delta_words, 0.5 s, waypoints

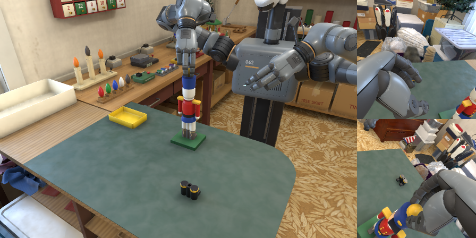R 35 309 844, 1 100 1, -12 1 -99, 22, tips 17 28 124, 25 66 125, 6 67 125, -13 42 57. L 227 300 725, -61 71 36, 52 1 85, 36, tips 17 -21 124, 26 -73 125, 6 -73 125, -13 -40 67. Camera 604, -1 51 86, 100 1 0

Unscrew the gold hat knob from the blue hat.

R left 3 up 1 away 1 ccw 62 close 15t501516496i499491498m500491497r500500500 L right 0 open 1t500500500i500500500m500500500r500500500
